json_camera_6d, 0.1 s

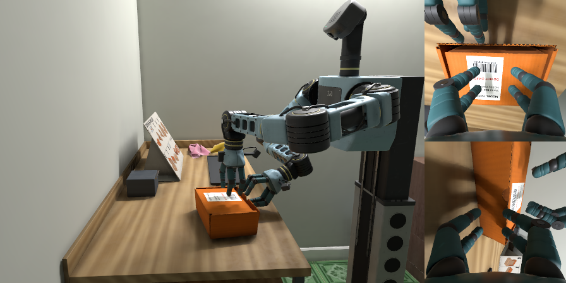R 126 189 1119, -87 49 -11, -44 -85 -30, 34, tips 19 -31 131, 19 20 129, -19 19 128, -19 -30 131. L 63 150 1046, -3 97 24, 24 24 -94, 50, tips 19 33 131, 19 -33 131, -19 -33 131, -19 32 131. Base. Camera 490, -1 -98 -22
{"right": {"position": [0.126, 0.189, 1.119], "rotation": [0.241, 0.213, -0.947, -0.438, -0.847, -0.302], "gripper": 0.034, "thumb": [0.019, -0.031, 0.131], "index": [0.019, 0.020, 0.129], "middle": [-0.019, 0.019, 0.128], "ring": [-0.019, -0.030, 0.131]}, "left": {"position": [0.063, 0.150, 1.046], "rotation": [0.970, -0.025, 0.242, 0.241, 0.238, -0.941], "gripper": 0.050, "thumb": [0.019, 0.033, 0.131], "index": [0.019, -0.033, 0.131], "middle": [-0.019, -0.033, 0.131], "ring": [-0.019, 0.032, 0.131]}, "base": [0.000, 0.000, 0.000]}

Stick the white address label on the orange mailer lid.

{"right": {"position": [0.130, 0.143, 1.135], "rotation": [0.239, 0.216, -0.947, -0.456, -0.836, -0.306], "gripper": 0.026, "thumb": [0.019, -0.031, 0.131], "index": [0.019, 0.013, 0.126], "middle": [-0.019, 0.014, 0.126], "ring": [-0.019, -0.032, 0.131]}, "left": {"position": [0.072, 0.147, 0.976], "rotation": [0.970, -0.028, 0.240, 0.236, 0.327, -0.915], "gripper": 0.047, "thumb": [0.019, 0.032, 0.131], "index": [0.019, -0.032, 0.131], "middle": [-0.019, -0.032, 0.131], "ring": [-0.019, 0.031, 0.131]}, "base": [0.000, 0.000, 0.000]}
